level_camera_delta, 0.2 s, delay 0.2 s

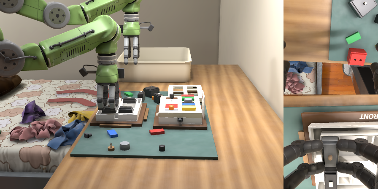R -111 378 1193, 0 100 0, 8 0 100, 16, tips 18 -17 130, 18 15 130, -18 15 131, -18 -17 131. L -44 281 1571, 0 100 0, -5 0 -100, 126, tips 18 74 147, 18 -74 147, -18 -74 147, -18 74 147. Base. Camera 430, 0 27 96, 100 2 0

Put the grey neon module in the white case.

R500500500500500500502t500498500i500501500m500501500r500499500 L499500500 B500500500
